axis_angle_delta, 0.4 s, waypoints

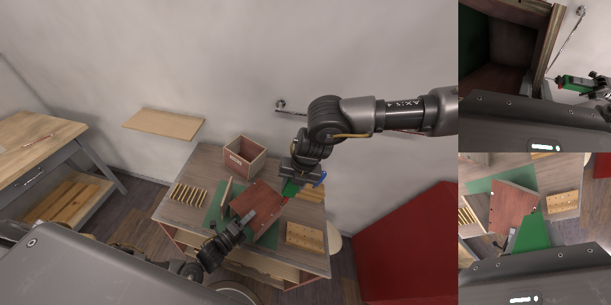R 481 -80 310, 1 0 -100, 3 -100 0, 42. L 416 23 161, 87 -49 0, 0 0 100, 11. Base. Camera 125 25 806, 66 21 -72, 30 -95 0

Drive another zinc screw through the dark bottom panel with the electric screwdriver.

right position: -0.2 -4.2 2.2; rotation: 0.11 0.35 -0.93 0.7; gripper: 3.2
left position: -0.1 0.0 -0.1; rotation: -0.53 -0.84 -0.11 0.4; gripper: 0.0
base: 0.0 0.0 0.0
